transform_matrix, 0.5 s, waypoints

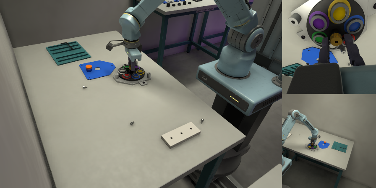R 507 -214 52, 1 1 -100, 21 98 1, 30. Base. Camera 924 501 543, -44 -65 -62, -85 52 6
matrix: -0.978 0.207 0.007 0.507 0.207 0.978 0.008 -0.214 -0.005 0.010 -1.000 0.052; gripper: 0.030
base: 0.000 0.000 0.000

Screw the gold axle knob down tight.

matrix: -0.602 -0.799 -0.010 0.522 -0.799 0.602 0.012 -0.209 -0.004 0.015 -1.000 0.053
